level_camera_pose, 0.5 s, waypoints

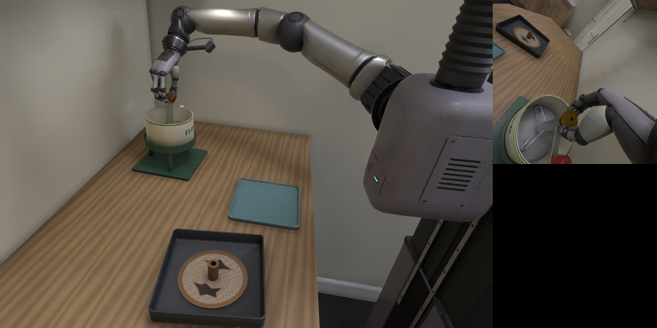R -189 292 801, 0 100 0, -47 0 -88, 24, tips 12 20 104, 20 55 106, 5 57 105, -8 36 47. Base. Camera 1359, 4 52 85, 100 -7 0
R453573450500600500453500412024t500500500i500500500m500500500r500500500 B500500500

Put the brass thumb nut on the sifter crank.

R453573450500600500400500505008t501510498i499494499m500496499
